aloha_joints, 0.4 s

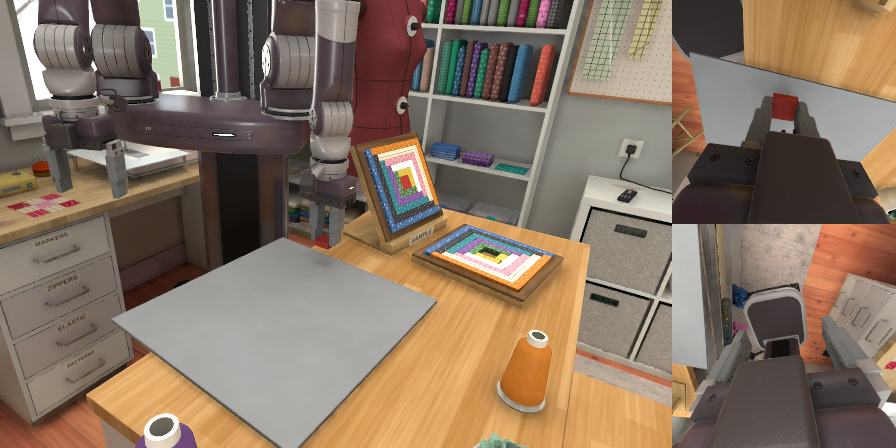R joints -18 2 46 106 0 27 18, 331 -104 861, 0 0 -100, 0 -100 0, 94. L joints 32 11 53 117 0 -1 123, 233 298 771, 0 0 -100, 42 91 0, 31. Torso joints 639. Base. Camera 967 407 1130, -90 -11 -41, -15 99 5
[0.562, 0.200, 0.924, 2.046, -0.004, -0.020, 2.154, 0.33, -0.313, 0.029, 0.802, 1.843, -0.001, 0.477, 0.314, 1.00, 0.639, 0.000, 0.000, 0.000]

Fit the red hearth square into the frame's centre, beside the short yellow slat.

[0.818, 0.250, 0.795, 1.964, -0.022, 0.142, 1.916, 0.00, -0.313, 0.028, 0.802, 1.845, -0.001, 0.477, 0.314, 1.00, 0.639, 0.000, 0.000, 0.000]
